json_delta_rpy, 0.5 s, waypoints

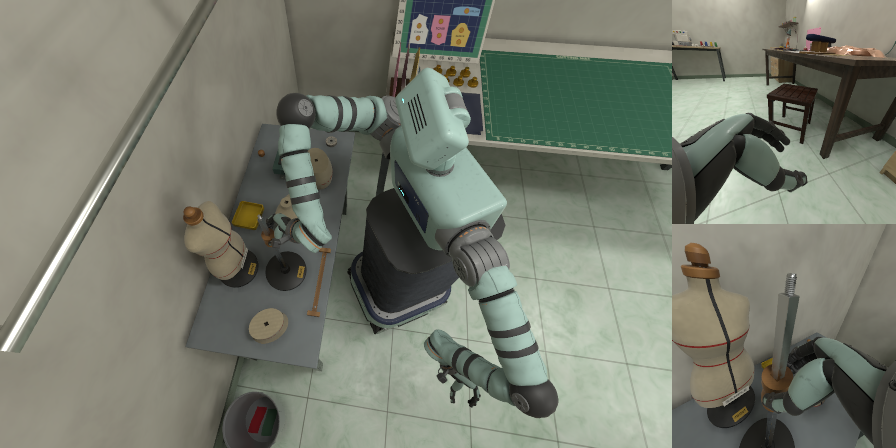R 514 -74 304, 60 -6 -80, -9 -100 1, 31, tips 13 16 104, 18 60 105, 3 59 105. L 140 536 -6, 37 63 -68, 86 -50 0, 40, tips 13 -13 105, 18 -66 105, 4 -66 106. Base. Camera 465 372 1134, -15 -43 -89, -93 37 -2

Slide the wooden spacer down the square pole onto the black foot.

{"right": {"position": {"x": -0.5, "y": -0.8, "z": -161.4}, "rotation": {"roll": 0.1, "pitch": 0.0, "yaw": 0.1}, "grip": 0.20, "thumb": {"thumb_x": 1.5, "thumb_y": 18.9, "thumb_z": -4.7}, "index": {"index_x": -0.6, "index_y": -12.0, "index_z": -3.0}, "middle": {"middle_x": 0.3, "middle_y": -6.9, "middle_z": -2.0}}, "left": {"position": {"x": -0.2, "y": 0.1, "z": -0.1}, "rotation": {"roll": 0.1, "pitch": 0.0, "yaw": 0.0}, "grip": 0.51, "thumb": {"thumb_x": 0.0, "thumb_y": 0.7, "thumb_z": 0.2}, "middle": {"middle_x": 0.0, "middle_y": 0.1, "middle_z": 0.0}}, "base": {"forward": 0.1, "left": 0.1, "turn_left": 0.0}}
